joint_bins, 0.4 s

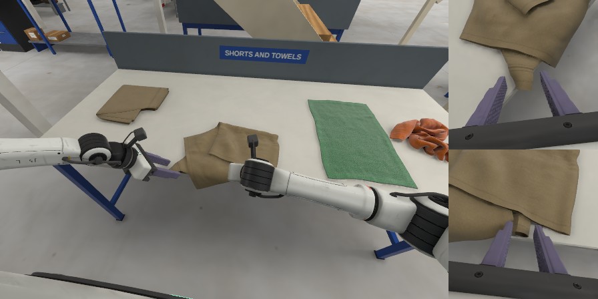R joints 56 18 -85 101 -157 85 82, 511 -22 837, 57 1 -82, 1 -100 0, 38. L joints 83 68 -117 107 -107 25 5, 491 257 833, 43 -38 -82, -66 -75 0, 60. Torso joints 400. Base. Head 9 49. Camera 147 12 1366, 65 10 -75, 15 -99 0

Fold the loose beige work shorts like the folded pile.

126 127 126 120 126 121 127 75 125 120 125 120 124 122 133 120 128 128 128 128 128 128
